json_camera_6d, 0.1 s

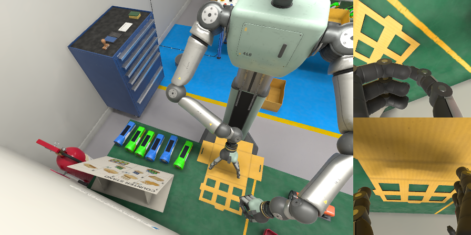R 261 287 1007, -7 87 49, 97 17 -15, 126, tips 0 -76 145, 23 74 147, 0 74 147, -23 74 147. L 318 438 854, -24 49 84, 19 87 -45, 0, tips 0 0 145, 23 -11 109, 0 -11 108, -23 -11 109. Base. Camera 1872, -8 -54 -84
{"right": {"position": [0.261, 0.287, 1.007], "rotation": [0.211, -0.469, 0.858, 0.975, 0.166, -0.149], "gripper": 0.126, "thumb": [0.000, -0.076, 0.145], "index": [0.023, 0.074, 0.147], "middle": [0.000, 0.074, 0.147], "ring": [-0.023, 0.074, 0.147]}, "left": {"position": [0.318, 0.438, 0.854], "rotation": [0.951, -0.055, 0.303, 0.195, 0.870, -0.452], "gripper": 0.000, "thumb": [0.000, 0.000, 0.145], "index": [0.023, -0.011, 0.109], "middle": [0.000, -0.011, 0.108], "ring": [-0.023, -0.011, 0.109]}, "base": [0.000, 0.000, 0.000]}

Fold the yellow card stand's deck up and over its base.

{"right": {"position": [0.256, 0.236, 1.037], "rotation": [-0.010, -0.448, 0.894, 0.999, 0.034, 0.028], "gripper": 0.126, "thumb": [0.000, -0.075, 0.145], "index": [0.023, 0.073, 0.147], "middle": [0.000, 0.074, 0.147], "ring": [-0.023, 0.074, 0.147]}, "left": {"position": [0.282, 0.445, 0.873], "rotation": [0.958, -0.047, 0.283, 0.174, 0.880, -0.443], "gripper": 0.000, "thumb": [0.000, 0.001, 0.145], "index": [0.023, -0.012, 0.109], "middle": [0.000, -0.011, 0.108], "ring": [-0.023, -0.012, 0.109]}, "base": [0.000, 0.000, 0.000]}
